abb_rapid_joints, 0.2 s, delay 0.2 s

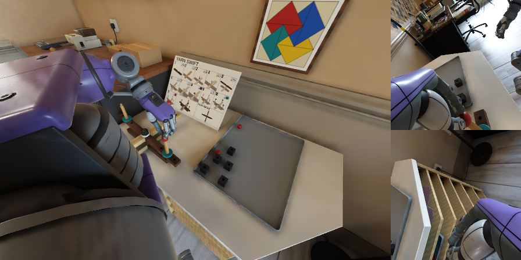R joints -32 37 -18 132 -144 4 -99, 171 -53 12, 23 96 -15, 70 -27 -66, 4, tips 15 37 125, 21 56 125, 4 56 125, -12 57 122. L joints 130 136 -97 125 120 -77 -70, 206 419 175, 1 -1 -100, -58 81 -1, 5, tips 15 -36 124, 24 -57 125, 6 -56 125, -10 -40 66. Torso joints 329. Base. Head 63 44. Camera 150 72 513, 33 64 -69, 89 -46 0
T_ROB_R: MoveAbsJ [-31.8,36.8,-18.3,132.2,-144.4,4.4,-98.9], vmax, fine, tool0;
T_ROB_R: g_MoveTo 4.3;
T_ROB_R: Set_thumb [15.0,37.0,124.6];
T_ROB_R: Set_index [21.2,56.3,125.0];
T_ROB_R: Set_middle [3.8,56.4,125.1];
T_ROB_R: Set_ring [-12.4,56.9,121.6];
T_ROB_L: MoveAbsJ [129.9,136.2,-96.7,124.5,119.8,-76.6,-69.7], vmax, fine, tool0;
T_ROB_L: g_MoveTo 5.2;
T_ROB_L: Set_thumb [14.9,-36.1,124.4];
T_ROB_L: Set_index [24.0,-56.6,124.9];
T_ROB_L: Set_middle [5.9,-55.9,124.5];
T_ROB_L: Set_ring [-9.9,-40.2,66.4];
Set_torso [328.8];
Set_base [0.0,0.0,0.0];
Set_head [62.9,44.0];

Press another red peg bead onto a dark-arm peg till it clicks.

T_ROB_R: MoveAbsJ [-31.8,36.5,-18.3,132.4,-144.6,4.6,-99.0], vmax, fine, tool0;
T_ROB_R: g_MoveTo 3.9;
T_ROB_R: Set_thumb [15.6,37.9,124.1];
T_ROB_R: Set_index [21.2,56.2,124.8];
T_ROB_R: Set_middle [3.7,56.6,125.1];
T_ROB_R: Set_ring [-12.4,57.2,121.6];
T_ROB_L: MoveAbsJ [129.9,136.1,-99.2,124.1,118.5,-75.1,-71.0], vmax, fine, tool0;
T_ROB_L: g_MoveTo 7.4;
T_ROB_L: Set_thumb [15.3,-36.0,124.0];
T_ROB_L: Set_index [23.6,-57.7,125.6];
T_ROB_L: Set_middle [6.9,-58.1,125.3];
T_ROB_L: Set_ring [-9.9,-40.1,66.7];
Set_base [-0.2,0.1,0.0];
